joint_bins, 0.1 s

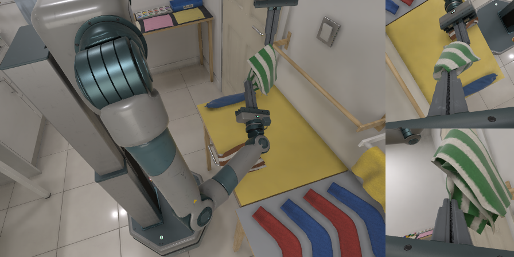R joints 5 19 -30 92 140 -49 -88, 505 25 1058, 27 89 36, 91 -11 -40, 2. L joints 103 25 -99 101 106 -77 -39, 573 37 1219, -6 -15 -99, -93 38 0, 2. Torso joints 906. Base. Camera 132 -585 1641, 12 63 -77, 95 -30 -9

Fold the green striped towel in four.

130 132 125 132 128 132 138 1 127 128 129 125 129 128 126 8 128 128 128 128
